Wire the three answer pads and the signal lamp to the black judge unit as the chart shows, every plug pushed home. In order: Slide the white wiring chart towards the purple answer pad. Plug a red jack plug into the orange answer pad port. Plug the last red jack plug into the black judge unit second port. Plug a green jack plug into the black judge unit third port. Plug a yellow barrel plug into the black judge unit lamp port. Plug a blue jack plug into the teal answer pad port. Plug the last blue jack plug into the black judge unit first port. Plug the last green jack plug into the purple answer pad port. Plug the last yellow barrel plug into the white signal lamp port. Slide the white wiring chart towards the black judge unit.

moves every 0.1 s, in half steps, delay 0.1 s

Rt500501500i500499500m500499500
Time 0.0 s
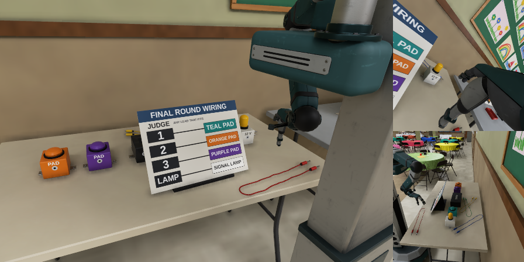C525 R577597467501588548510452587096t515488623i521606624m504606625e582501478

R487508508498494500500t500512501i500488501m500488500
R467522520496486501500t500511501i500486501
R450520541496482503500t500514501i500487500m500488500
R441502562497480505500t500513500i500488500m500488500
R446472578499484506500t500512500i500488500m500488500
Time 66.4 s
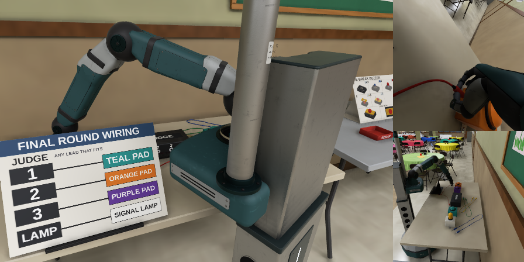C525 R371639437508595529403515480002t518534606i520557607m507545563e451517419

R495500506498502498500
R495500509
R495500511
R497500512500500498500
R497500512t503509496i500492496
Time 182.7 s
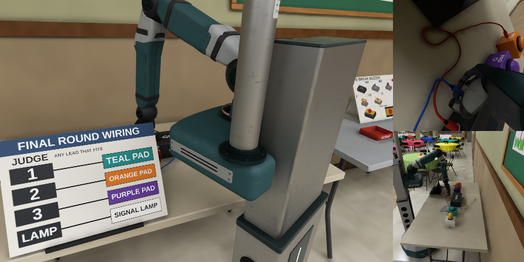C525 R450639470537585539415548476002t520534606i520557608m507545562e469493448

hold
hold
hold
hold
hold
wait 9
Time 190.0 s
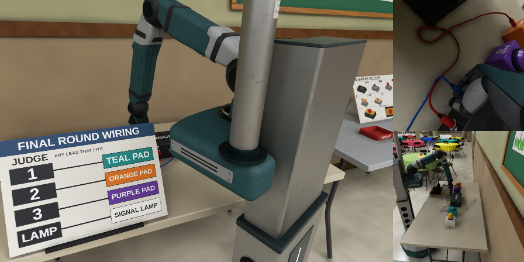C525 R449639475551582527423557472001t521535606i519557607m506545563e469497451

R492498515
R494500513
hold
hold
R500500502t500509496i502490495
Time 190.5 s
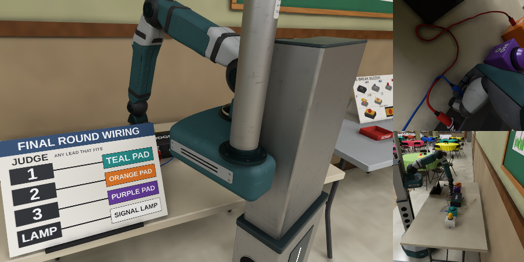C525 R448639476551582527423557472001t521535606i519557607m506545563e469498452

R500500498t500500501i500499500
R500500498500500500500t500498500i500502500
R502500498t500496501i499504500
Rt499494500i499507499m500499503
Rt498493501i499508500m500499507
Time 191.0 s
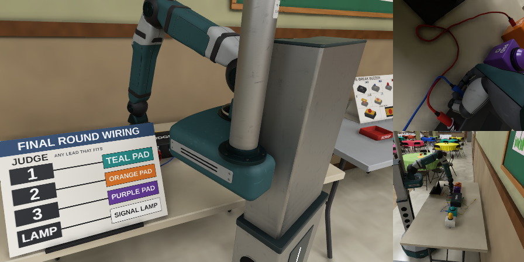C525 R449639476551582527423557472006t521531607i518560608m506545563e469497452

Rt497498499i499504500m500498507
Rm500500506
Rm500500505
hold
R500500498500498500500
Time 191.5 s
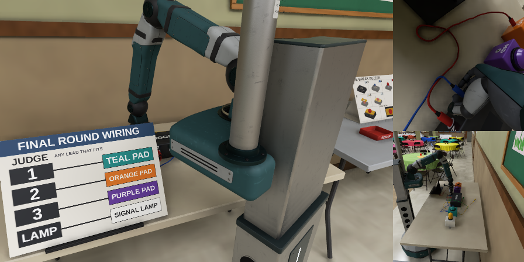C525 R449639476551582527423557472012t518528606i517566608m506543573e469497452

R505500489
R508500479498496498500
R511500475498494498500
R509500477498494498500
R506500487498498498500
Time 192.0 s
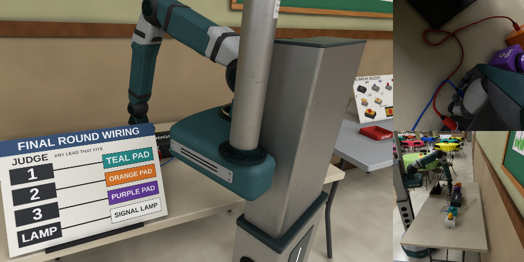C525 R450639472551581528424558469012t518528606i517566608m506543574e468497450

hold
hold
hold
Rt500504500i501495500
hold
Rt500504500i501495500
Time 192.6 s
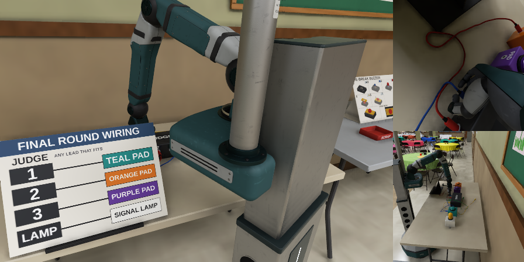C525 R451639470551581528425558469010t518529606i518565608m506543574e468496450

Ri500495500
Rt500502500i500495500
Rt500498500i500495500
Rt500497500i501495500
Ri501495500
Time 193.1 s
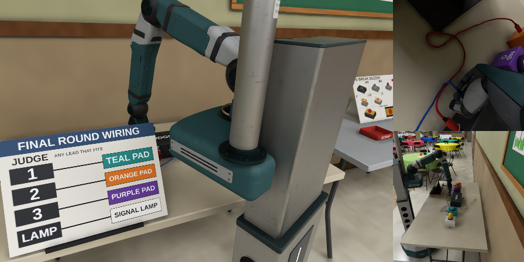C525 R451639470551581528425558469002t518533606i518557608m507543574e468496450

Rt500501500i500499500
Rt501506498i501497497m500500499
Rt501513495i502490493m500500497
Rt502518491i503485489
Rt502517490i503484489m500500497
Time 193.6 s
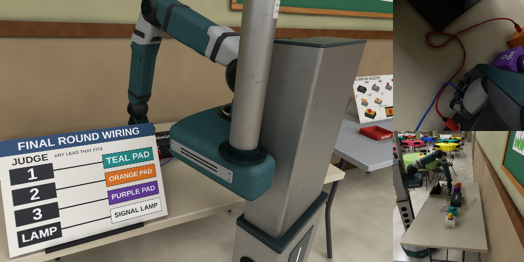C525 R451639470551581528425558469000t518535605i520552606m507543573e468496450

Rt502517491m500500497
Rm500500497
Ri504483489m500500497
Rt502517490m500500497
Rm500500497
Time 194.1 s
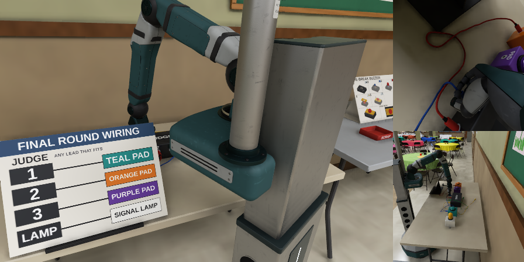C525 R451639470551581528425558469000t518537605i519552607m507544568e468496450

hold
Ri504483488m500500497
R500498502
R497498506
R495498509m500501499
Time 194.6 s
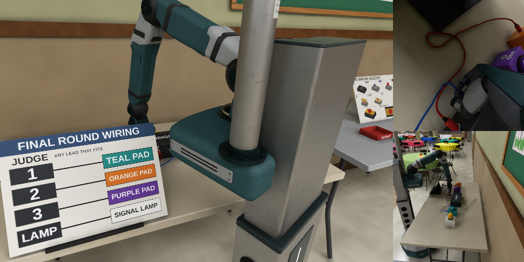C525 R451639470551581528425558469000t518537605i519551607m507544563e468496450

R494498513
R492500517
R490500519
R487498523
R487498523
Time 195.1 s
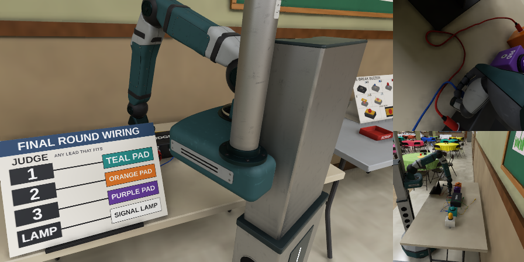C525 R451639471552581528425559468000t519537605i519552607m507545562e468497450

R487498525
R487498525
R488496521
R490496517
hold
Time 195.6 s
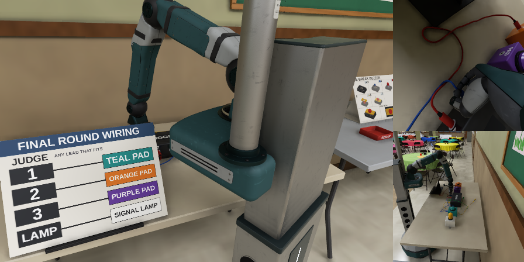C525 R450639474552581528426559468000t521538604i519552608m507545562e468498451

hold
R493498507t499515492i503484489m500500501
R496498500500500502500t498506497i501495495m500499505
R498498498t497495501i499509499m500499509
R498496498500500500500t497492502i498513500m499499509
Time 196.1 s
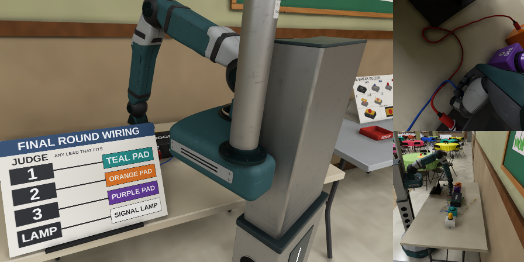C525 R450639474551581528425558468000t520538605i519553608m507544566e468498451

R497488494500498500500t497490503i498513500
R497476488t499492502i499507501
R498464482500496500500t500497500i500502500m500500502
R498456480500496500500i500499500
R504454480
